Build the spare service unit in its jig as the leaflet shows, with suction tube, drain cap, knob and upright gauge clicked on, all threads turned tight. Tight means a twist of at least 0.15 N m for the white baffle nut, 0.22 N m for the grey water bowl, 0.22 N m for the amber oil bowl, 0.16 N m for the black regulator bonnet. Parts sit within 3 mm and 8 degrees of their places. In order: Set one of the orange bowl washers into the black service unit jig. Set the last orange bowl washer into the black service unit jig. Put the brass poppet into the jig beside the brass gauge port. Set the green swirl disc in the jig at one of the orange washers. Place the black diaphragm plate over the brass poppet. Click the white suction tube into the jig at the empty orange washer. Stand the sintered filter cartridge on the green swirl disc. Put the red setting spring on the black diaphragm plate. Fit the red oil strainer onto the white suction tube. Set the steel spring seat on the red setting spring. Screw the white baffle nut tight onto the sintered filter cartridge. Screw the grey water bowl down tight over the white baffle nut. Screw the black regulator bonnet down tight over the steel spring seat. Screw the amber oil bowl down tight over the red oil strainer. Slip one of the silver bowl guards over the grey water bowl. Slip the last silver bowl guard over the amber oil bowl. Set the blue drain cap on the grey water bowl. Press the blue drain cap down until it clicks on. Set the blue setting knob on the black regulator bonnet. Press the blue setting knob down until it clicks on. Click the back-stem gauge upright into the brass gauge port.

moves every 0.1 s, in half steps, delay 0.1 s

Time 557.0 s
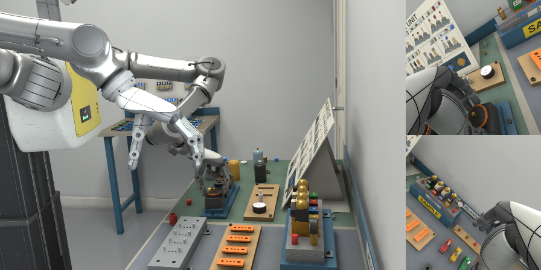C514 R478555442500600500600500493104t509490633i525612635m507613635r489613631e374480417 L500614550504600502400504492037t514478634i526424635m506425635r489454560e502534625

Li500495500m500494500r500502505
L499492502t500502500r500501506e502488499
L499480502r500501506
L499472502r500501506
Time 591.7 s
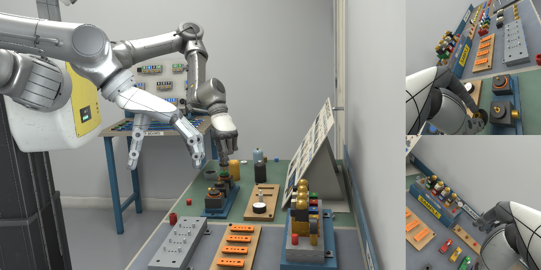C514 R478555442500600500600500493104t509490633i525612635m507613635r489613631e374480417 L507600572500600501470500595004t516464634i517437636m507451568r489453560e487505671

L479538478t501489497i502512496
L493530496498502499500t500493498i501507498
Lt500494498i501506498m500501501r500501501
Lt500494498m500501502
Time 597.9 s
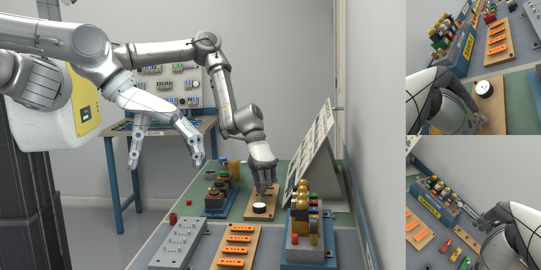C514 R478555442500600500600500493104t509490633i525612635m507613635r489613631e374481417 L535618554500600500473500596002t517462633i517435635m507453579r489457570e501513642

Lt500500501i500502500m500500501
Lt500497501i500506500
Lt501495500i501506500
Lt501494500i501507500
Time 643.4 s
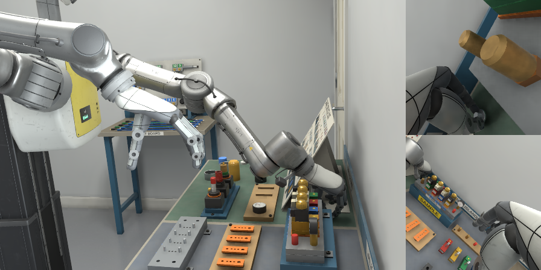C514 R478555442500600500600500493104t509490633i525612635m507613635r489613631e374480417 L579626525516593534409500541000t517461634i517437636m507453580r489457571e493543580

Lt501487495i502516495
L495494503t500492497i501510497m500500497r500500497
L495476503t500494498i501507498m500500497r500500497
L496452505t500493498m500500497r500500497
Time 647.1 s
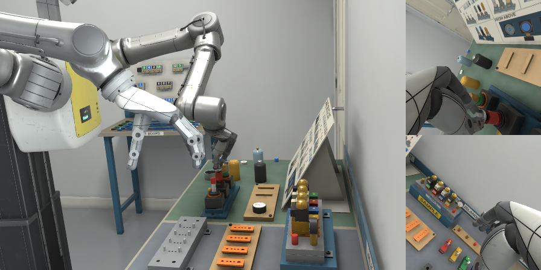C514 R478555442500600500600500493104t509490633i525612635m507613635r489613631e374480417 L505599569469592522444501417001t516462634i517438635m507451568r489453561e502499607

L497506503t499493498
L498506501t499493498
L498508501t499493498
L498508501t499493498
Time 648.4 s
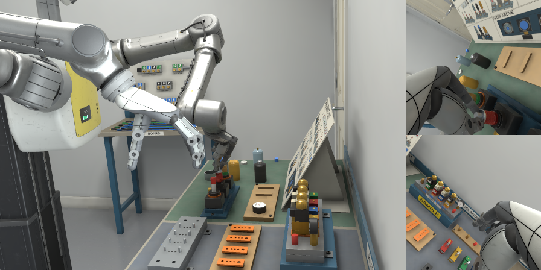C514 R478555442500600500600500493104t509490633i525612635m507613635r489613631e374480417 L505602569469592523443501418003t516463634i518437635m507451568r489453561e502501607

Lt500501500i499499500
L498498501500502500500t500503500i499497500
L497496503500502500500t499504500i499495500
L497494503500504500500t500503500m500500502r500501502
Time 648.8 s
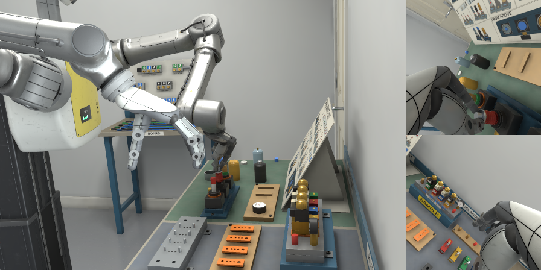C514 R478555442500600500600500493104t509490633i525612635m507613635r489613631e374480417 L504601569470592523442501419006t516465634i517435635m507451568r489453561e502500606

L498480501m500501505r500502505
L499462502m500502508r500503507
L499444502m500500505r500502507
L497434503m500499504r500501505
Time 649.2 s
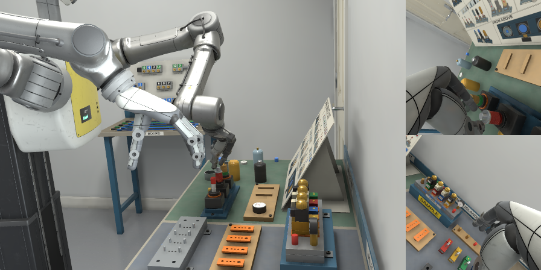C514 R478555442500600500600500493104t509490633i525612635m507613635r489613631e374480417 L505596569470592524440502420009t516467634i516431635m507453575r489456567e501495608

L497436503m500500502
L497446503m500500502e486450498
L498468501500500500500m499500502r500500501e488462490
L500486500
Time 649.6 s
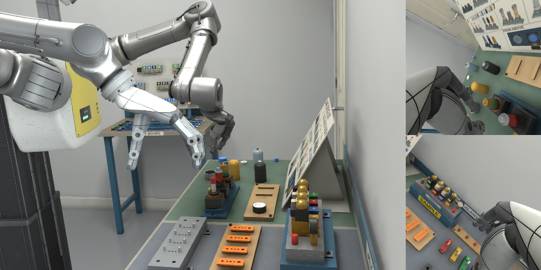C514 R478555442500600500600500493104t509490633i525612635m507613635r489613631e374480417 L504584569470593524440501420009t516467634i516431635m507452578r489457571e499485609

L499498502m500500502
hold
Lm500501501
hold
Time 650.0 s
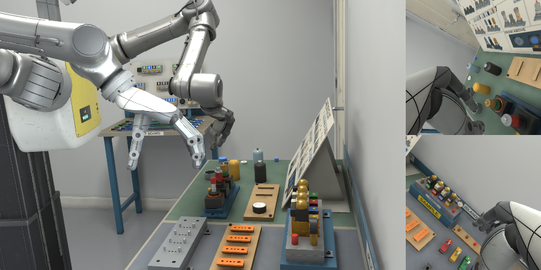C514 R479555442500600500600500493104t509490633i525612635m507613635r489613631e374480417 L505583569470592524440501420009t516467634i516431635m507452580r489457571e499485608

B499503505
B496511518
B493519532
B492522536
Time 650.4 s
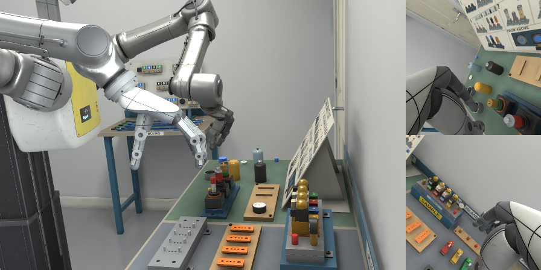C514 R482556447500600501600500496104t509490633i525612635m507613635r489613631e380480421 L503583575469592524443502418009t516467634i517432635m507453580r489457571e495485619

B494517526
hold
hold
hold
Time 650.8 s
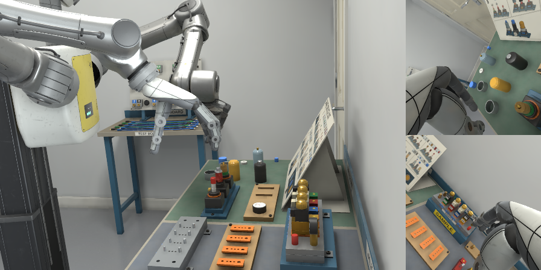C514 R486554462500600499600500502104t509490633i525612635m507613635r489613631e385480426 L500583591468593520448501414009t516467634i517432635m507453580r489457571e491485628

hold
hold
hold
hold
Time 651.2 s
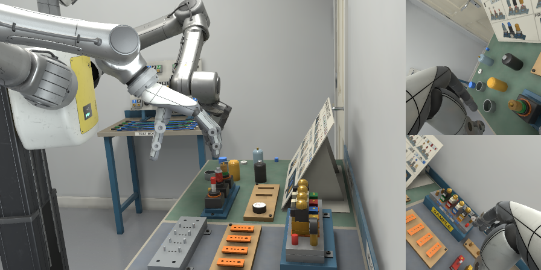C514 R487555459500600500600500502104t509490633i525612635m507613635r489613631e385480425 L501583589468592521448502415009t516467634i517432635m507453580r489457571e491485628

hold
hold
hold
R483480504500496500500 L504498519t500502500i500498500
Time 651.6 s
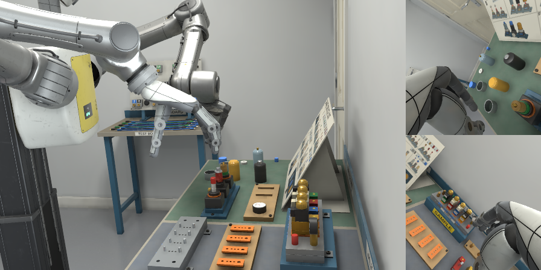C514 R487555460500600500600500502104t509490633i525612635m507613635r489613631e385480425 L501583589468592521448502415009t516467634i517432635m507453580r489457571e491485628

R469458509500492500500 L511498543499502497500t499505500i500495500
R456438515500490500500 L519506567496504494500t499508500i500491500
R450432513500488500500 L526514578493508491500t499507500
R457442507500490500500e450522507 L525518569495508492500
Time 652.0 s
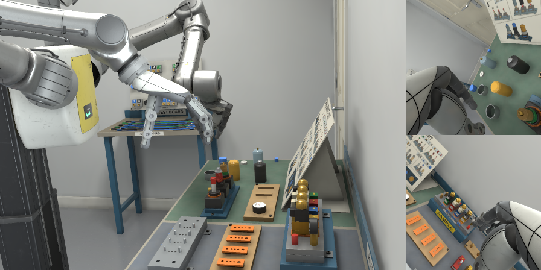C514 R480546461500600500600500508104t509490633i525612635m507613635r489613631e374478429 L504585599471594520446501416018t515473634i517425635m507453580r489457571e490485639

R466456504500492500500e467562485 L520516555496506494500
R474466501502494501500e486590471 L518514543496506494500
R476466501502494501500e501596470 L518514543496506494500
R472462506499494502500e511600470 L516514549496506494500
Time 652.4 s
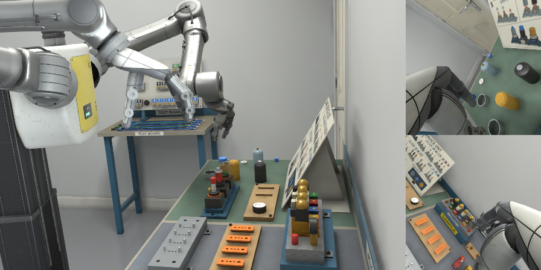C514 R473537462501600500599499514104t509490633i525612635m507613635r489613631e368494426 L509588610476595518442501418022t514476634i517423635m507453580r489457571e489486650

R469460509499492502500e525598475 L515516555496504494500
R470458510499492502500e536590478 L517516556494504493500
R469456507499492502500e546584481 L519518557495506492500e491508529
R461448506499490502500e557576486 L524522567495508492500e481512561
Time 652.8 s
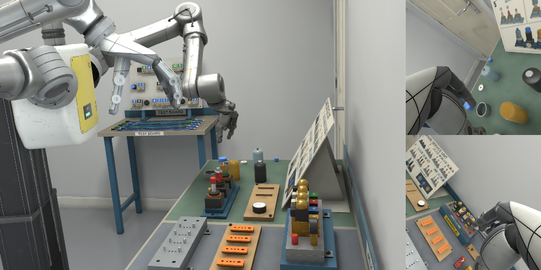C514 R467529463500600500598500519104t509490633i525612635m507613635r489613631e373514421 L513592621480597515439500421022t514476634i517422635m507453580r489457571e486487660

R455438506499488502500e560558489 L529524580493510491500e471522581
R449430510499488502500e557532490 L531532591491510490500e465532591
R446426513497488501500e548500493 L532536594489510489500e458548597
R444426511497488501500e535484492 L532544594490510488500e455556594
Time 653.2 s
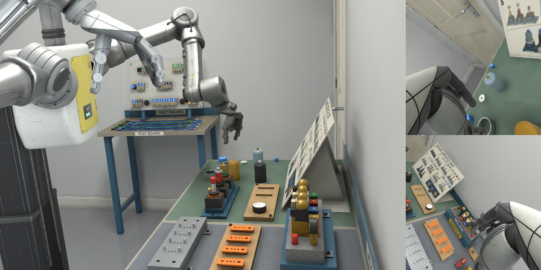C514 R456514465501600500596499528104t509490633i525612635m507613635r489613631e384523419 L522599639488599511433500426022t514476634i517422635m507453580r489457571e479494678

R447428510499488502500e524470492 L531548591490510488500e458548576
R457440507501490503500e519468495 L528556584489510489500e460548564
R467456502499492502500e512472496 L527562575489510489500e458566563
R482474502 L520564559491510490500e466566549
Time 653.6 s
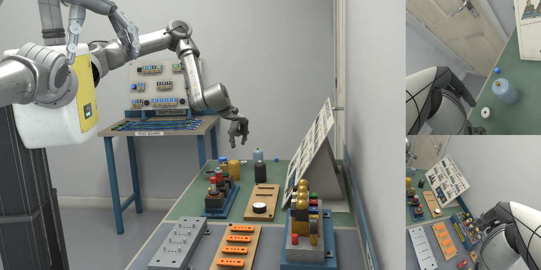C514 R448503466501600500594499535104t509490633i525612635m507613635r489613631e388519419 L528609655494600505428499430022t514476634i517422635m507453580r489457571e470505693

R492490503499498502500 L513562544493508491500
L506550524494504493500
L503536510
R498498499 L499518502499500497500
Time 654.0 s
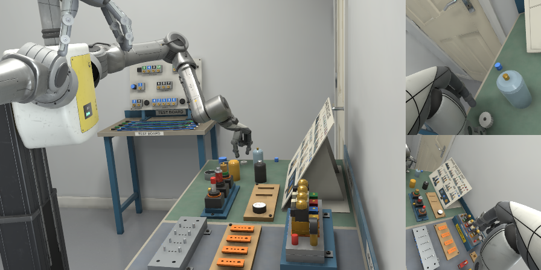C514 R447501466500600500593500536104t509490633i525612635m507613635r489613631e388518418 L531622663499600500425499434022t514476634i517422635m507453580r489457571e467514697

hold
hold
hold
L500510500
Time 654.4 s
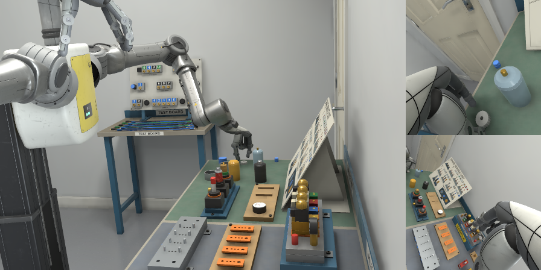C514 R447501466500600500593500536104t509490633i525612635m507613635r489613631e388517418 L531623663500600500425500434022t514476634i517422635m507453580r489457571e467515697

L502520501
L500522500
L499516502
L497508501
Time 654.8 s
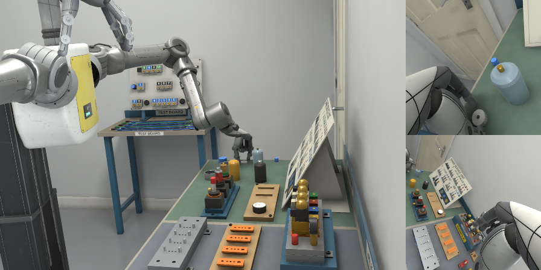C514 R447501466500600500593500536104t509490633i525612635m507613635r489613631e388517418 L531627662500600500425500434022t514476634i517422635m507453580r489457571e468518696

hold
hold
Li499500500
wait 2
Lt501496500i500503500
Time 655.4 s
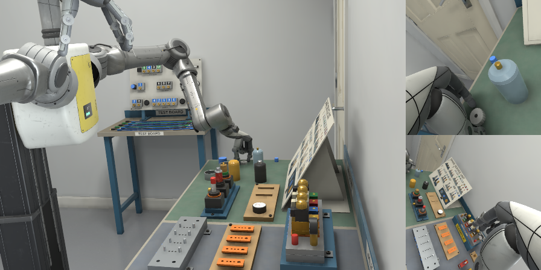C514 R447501466500600500593500536104t509490633i525612635m507613635r489613631e388517418 L531627662500600500425500434022t514476634i516423635m507453580r489457571e468518696

Lt501495500i500505500
Li500505500
Lt501496500i500505500
Li500505500
Lt500497500i500506500
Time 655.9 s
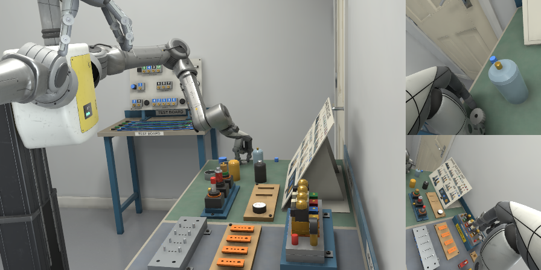C514 R447501466500600500593500536104t509490633i525612635m507613635r489613631e388517418 L531627662500600500425500434013t515470634i516428636m507453580r489457571e468518696

Lt500497500i500506500
Lt499500500i500502499
Lt500496499i501506498m500500499r500500499
Lt501491497i502509497m500500497r500500497
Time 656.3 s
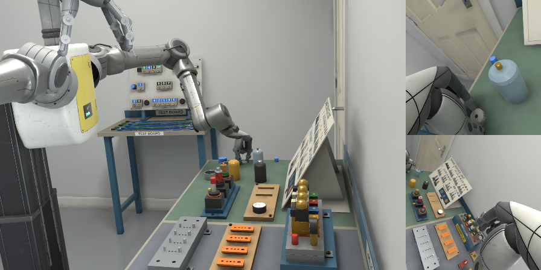C514 R447501466500600500593500536104t509490633i525612635m507613635r489613631e388517418 L531627662500600500425500434012t515470634i516431635m507453580r489457571e468518696

Lt501488497i502511497
Lt501488497i501510497m500500496r500500497
L497488501t501489497m500500497r500500497
Re500498500 L498470499t501489497m500500497r500500497e497476503
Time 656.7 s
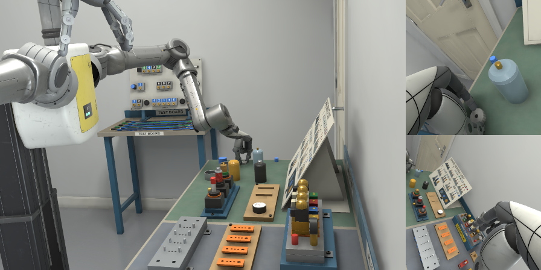C514 R447501466500600500593500536104t509490633i525612635m507613635r489613631e388517418 L531627662500600500425500434010t515469634i517432635m507453576r489457568e468518697

L494448487t501489497m500500497r500500497e497462503
L489430468t501489497m500500497r500499497e501454496
L482426446t501489497m500500497r500499497e505458491
L476434429500500500500t501489497m500500497r500499497e517464479
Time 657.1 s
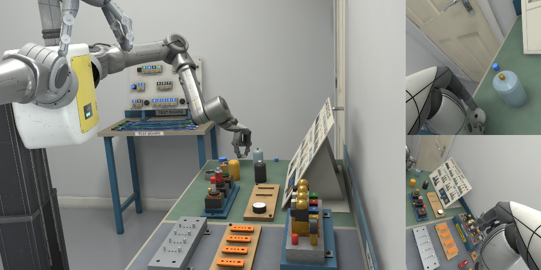C514 R447501466500600500593500536104t509490633i525612635m507613635r489613631e388517418 L529614656500600500425500434010t515469634i516431635m507453572r489456563e468509696

L473448415t501490497i502511497m500500497r500499498e527476468
L474456406t501490497m500499498e539480455
L471466403t501490497m500499498r500498499e541490449
L469472402t500489498m500499499e544492442
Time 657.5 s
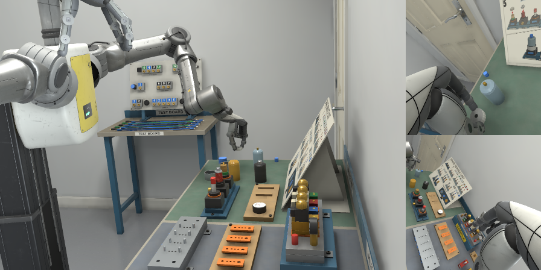C514 R447501466500600500593500536104t509490633i525612635m507613635r489613631e388517418 L524605639501600500425500434011t515469633i517431635m507452569r489455561e474505688

L467476402t501489498e546492436
L469478402e547494428
L469482402e545502421
L467482402e542504418
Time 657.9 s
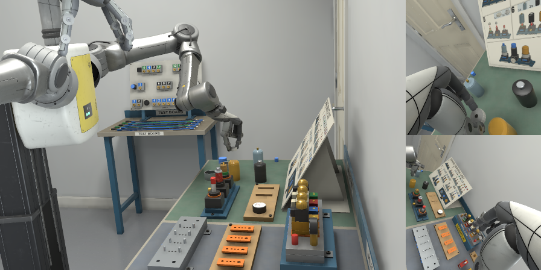C514 R447501466500600500593500536104t509490633i525612635m507613635r489613631e388517418 L518600618500600500425501434011t515469634i517431635m507452568r489453560e484504674

L470480400e539496414
L469482402
L471488414
L476492429
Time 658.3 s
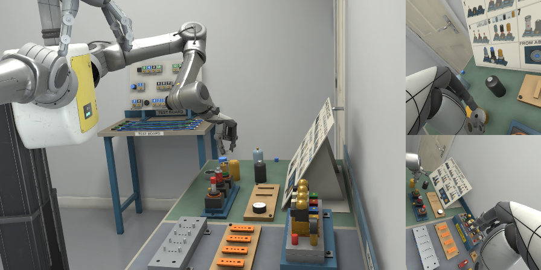C514 R447501466500600500593500536104t509490633i525612635m507613635r489613631e388517418 L511597595500600500425501434011t515469634i517431635m507452568r489453560e491505656

L483502450
L490516475
L496518494
L497510501
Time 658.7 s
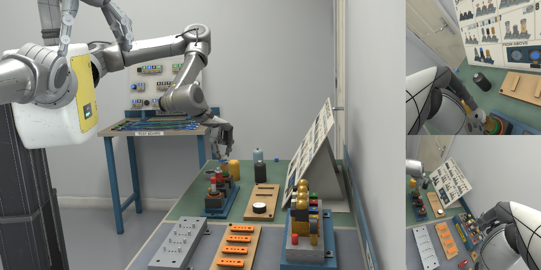C514 R447501466500600500593500536104t509490633i525612635m507613635r489613631e388517418 L509599588500600501425500434011t515469634i517431635m507452568r489453560e494508649

L497500503498502499500e500496496
hold
L497498501
hold
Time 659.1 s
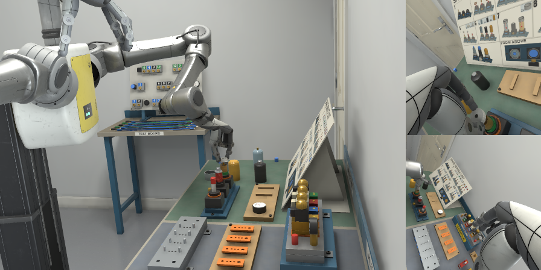C514 R447501466500600500593500536104t509490633i525612635m507613635r489613631e388517418 L509599588500600500425500434011t515469634i517431635m507452568r489453560e494507648

hold
hold
L500498504
hold
hold
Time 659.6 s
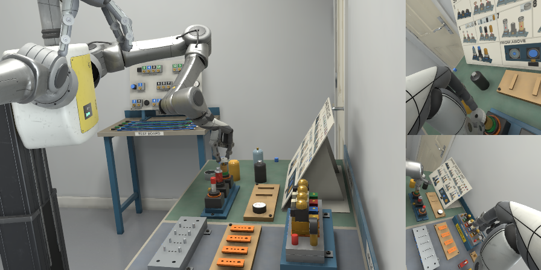C514 R447501466500600500593500536104t509490633i525612635m507613635r489613631e388517418 L509599588500600500425500434011t515469634i517431635m507452568r489453560e493507649

hold
L497500503499500502500
L499502504499500504500
L499504504
L497504501497500501500
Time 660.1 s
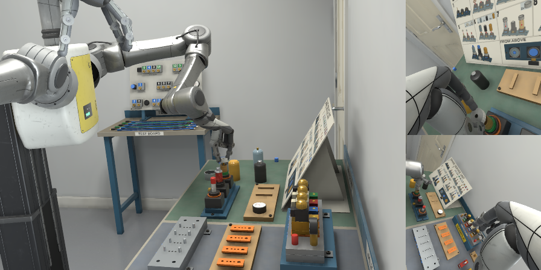C514 R447501466500600500593500536104t509490633i525612635m507613635r489613631e388517418 L509600588498600499425498434011t515469634i517431635m507452568r489453560e493508650

L497506501
L497508501
L497508501
L497508503
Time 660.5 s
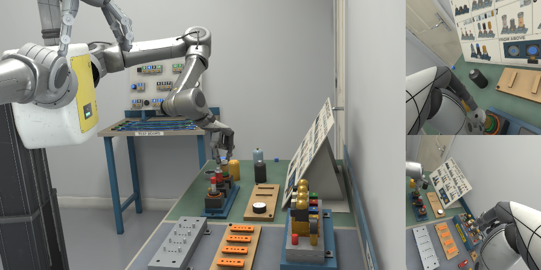C514 R447501466500600500593500536104t509490633i525612635m507613635r489613631e388517418 L509602588498600498425498434011t515469634i517432635m507452568r489453560e493509650

L499504504
hold
Lt502489497i501510498
hold
L499502502500506500500
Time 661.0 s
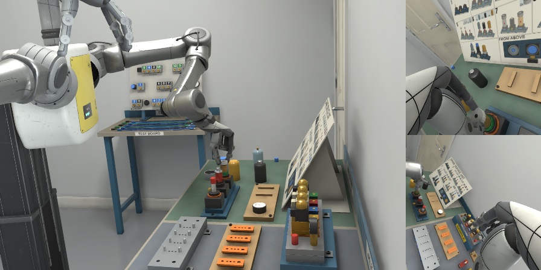C514 R447501466500600500593500536104t509490633i525612635m507613635r489613631e388517418 L509602588498600498425498434011t515469634i517432635m507452568r489453560e493509650

L499502502500532500500
L499502502500562500500e489486539
L499502502500588500500
L499502502500604500500e473480575
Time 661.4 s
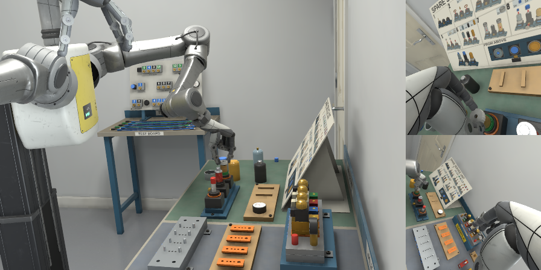C514 R447501466500600500593500536104t509490633i525612635m507613635r489613631e388517418 L509602588498600500405498469011t515469634i516432636m507452568r489453560e491507657

L497502501498610499500e466480583
L497502501497612501500
L497502501497614501500e462476571
L497502501498612499500
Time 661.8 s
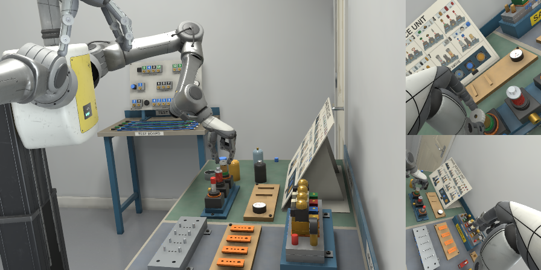C514 R447501466500600500593500536104t509490633i525612635m507613635r489613631e388517418 L509602588498600502417497556011t515469634i516432636m507452568r489453560e484501672

L497502503498612499500
L497502503497612501500
L499502502497612501500
L499502502499612502500e523464436
